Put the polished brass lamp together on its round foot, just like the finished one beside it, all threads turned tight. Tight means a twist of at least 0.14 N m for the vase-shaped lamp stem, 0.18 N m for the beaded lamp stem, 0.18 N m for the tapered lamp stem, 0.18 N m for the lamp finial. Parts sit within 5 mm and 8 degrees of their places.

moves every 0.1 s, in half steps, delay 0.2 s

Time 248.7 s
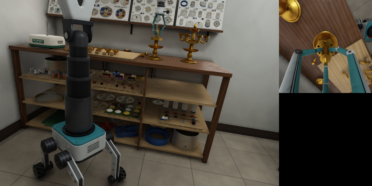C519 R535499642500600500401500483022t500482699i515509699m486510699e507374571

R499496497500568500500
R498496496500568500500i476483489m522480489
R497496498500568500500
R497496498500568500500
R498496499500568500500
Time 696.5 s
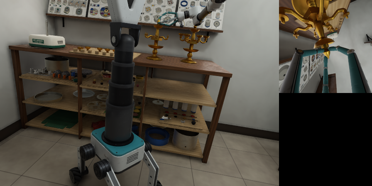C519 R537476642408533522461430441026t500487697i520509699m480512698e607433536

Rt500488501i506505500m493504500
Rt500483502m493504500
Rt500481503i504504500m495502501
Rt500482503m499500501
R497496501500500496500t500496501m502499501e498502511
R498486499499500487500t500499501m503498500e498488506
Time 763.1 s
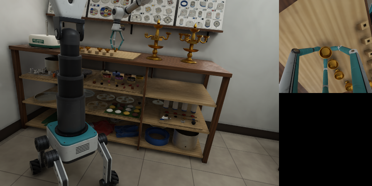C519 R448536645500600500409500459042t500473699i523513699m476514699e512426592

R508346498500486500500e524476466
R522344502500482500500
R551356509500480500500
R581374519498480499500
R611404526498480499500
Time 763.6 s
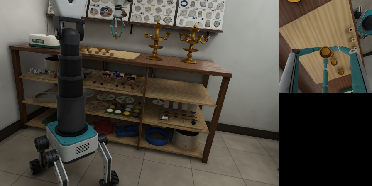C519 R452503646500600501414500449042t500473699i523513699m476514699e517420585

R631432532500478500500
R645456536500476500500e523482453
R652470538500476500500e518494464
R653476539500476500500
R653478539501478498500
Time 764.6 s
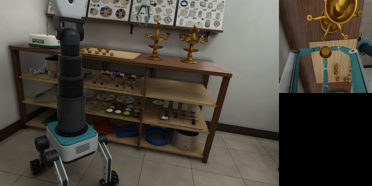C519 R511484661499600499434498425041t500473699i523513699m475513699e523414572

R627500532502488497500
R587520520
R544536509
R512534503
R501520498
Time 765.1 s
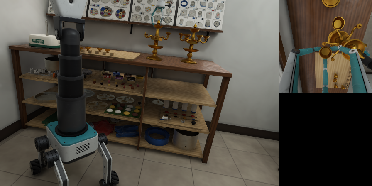C519 R539485667499600499441499419041t500473699i523513699m475513699e520418579

R498506496
hold
hold
hold
hold
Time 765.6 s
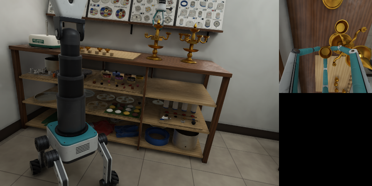C519 R540489668500600500441500419041t500473699i523513699m475513699e520418579

hold
hold
R495496497
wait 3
R498498496
R499502497499500502500
R498506499
R497508501
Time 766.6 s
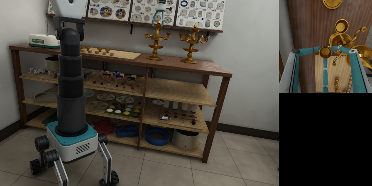C519 R540489668500600500441500419041t500473699i523513699m475513699e520418579

R497510498
R497508498i488493497m514491496
R498508496
R498508496
R498510496
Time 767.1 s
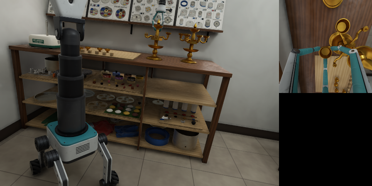C519 R540492668499600499441499419041t500473699i523513699m475513699e520419580

R498508496
R498508496
R498506496
hold
hold
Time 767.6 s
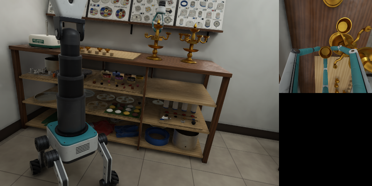C519 R540495668499600499441499419042t500473699i523513699m476514699e520420579

R498498496
hold
hold
hold
hold
hold
hold
hold
hold
hold
hold
Ri489494497m514490496
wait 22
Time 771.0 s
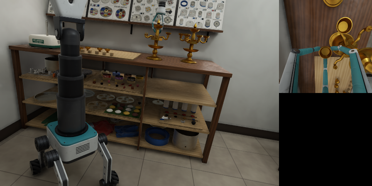C519 R540495668499600499441499419042t500473699i523513699m475513699e520420579

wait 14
Rt500505499i495497499m507495498
Rt500501500i500500501m500500501
R498496496t500499500i501501500m499500500
Rt500499500i501501500m499501500
Rt500498499i502501499m499501499
Rt500497500i503501500m498501500
Rt500492500i507504500m494504500
Rm495503500
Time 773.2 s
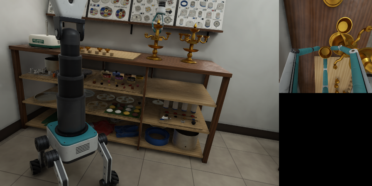C519 R540495668499600499441499419048t500470699i526515699m473515699e520420579

Rt500496500
Rm499501500
R498494499
R498488499
R497478498
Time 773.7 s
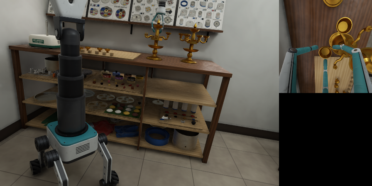C519 R540495668499600499441499419060t500463699i532518699m468518699e520420579

R498468496
R493446496
R484420492500498500500e490494515
R454410487500496500500e494482501
R410424478500494500500e503480488
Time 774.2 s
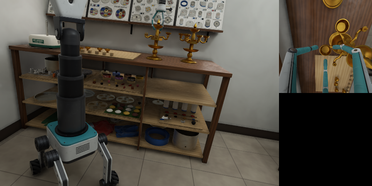C519 R539486668499600499441499419060t500463699i532518699m468518699e520418580

R373450468500492500500e509480479
R349476465500490500500e509488479
R343490463499490502500e505496489
R343496463499490502500e499502502
R342498465499490502500e494506513
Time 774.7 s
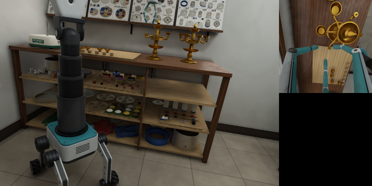C519 R513476663500600500446500416060t500463699i532518699m468518699e522413573

R342498465499490502500e490512522
R340498464499488502500e486516534
R342498465501488503500e482524543
R343498463499488502500
R343498463499488502500
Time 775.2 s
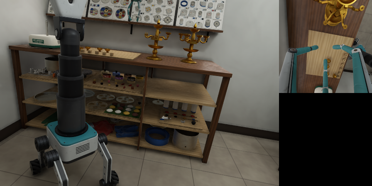C519 R479476656500600500454500411060t500463699i532518699m468518699e520414578

R343500463499488502500
R343504463499488502500
R353524465499488502500
R367556470500488500500
R399594476502488501500
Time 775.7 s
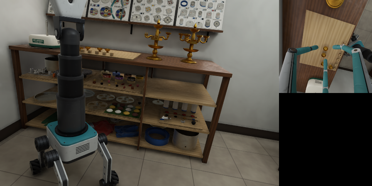C519 R444477650500600500462500408060t500463699i532518699m468518699e511425594

R435624482502490501500
R469644489501492503500
R490654494499492502500
R499654497500492500500
R499646497502492501500
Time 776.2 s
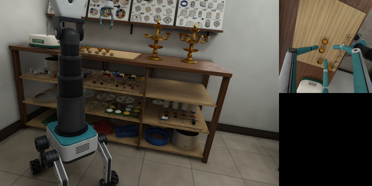C519 R430504647500600500469500405060t500463699i532518699m468518699e505432600

R500626496
R500598496
R499562497
R499530497
hold
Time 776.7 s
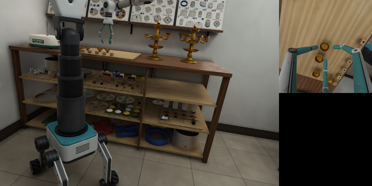C519 R430531647500600500472500404060t500463699i532518699m468518699e504436602

hold
hold
hold
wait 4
R502518501500480500500
R501538506500466500500
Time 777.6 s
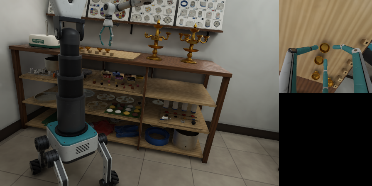C519 R430532647500600500472500404060t500463699i532518699m468518699e504436601

R502550504500466500500
R501546503
R499530497
R499518497500498500500
hold
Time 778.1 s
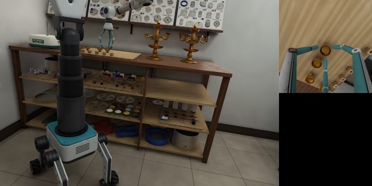C519 R431541648500600500489500401060t500463699i532518699m468518699e502440603

hold
hold
hold
Rt500505500i496498500m504498500
hold
Ri496498500m504498500
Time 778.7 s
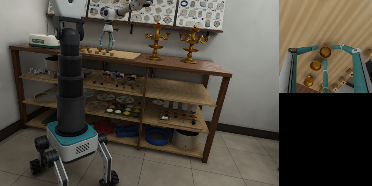C519 R431542648500600500490500401056t500466699i530517699m470517699e502440603

Rt500505500i496498500m504498500
Ri496498500m504498500
Rt500504500i496498500m504498500
Rt500504500i496498500m504498500
Rt500501500i499500500m501500500
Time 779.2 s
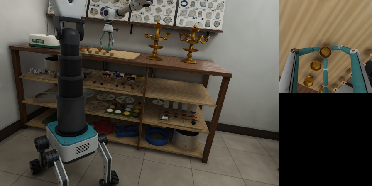C519 R431542648500600500490500401044t500472700i525514700m475515700e502440603

Rt500504499i494497498m506497498
Rt500508498i489493497m511493497
Rt500511497i485491496m515491496
Ri486492496m514492496
R499494497
R499490497
R499482497
R499474497
R499466497
